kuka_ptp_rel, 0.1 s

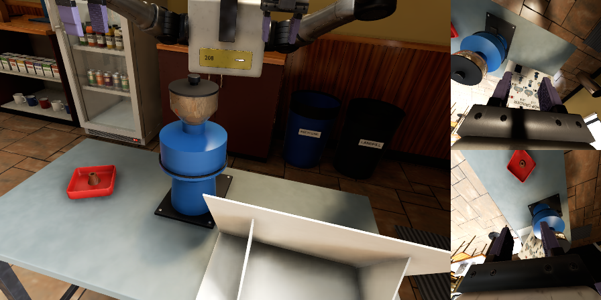R joints 120 35 -102 70 111 -104 -30, 595 -269 459, 0 0 -100, -91 41 0, 50. L joints 118 30 -92 89 115 -102 62, 514 127 458, 1 0 -100, -1 100 0, 50. Torso joints 248. Camera 1156 25 552, -84 0 -54, -4 100 6

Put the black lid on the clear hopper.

R: PTP_REL {A1 -0.01, A2 0.00, A3 0.01, A4 0.05, A5 0.02, A6 0.02, A7 0.06}
L: PTP_REL {A1 0.08, A2 0.96, A3 0.14, A4 0.72, A5 0.01, A6 -0.29, A7 -0.14}
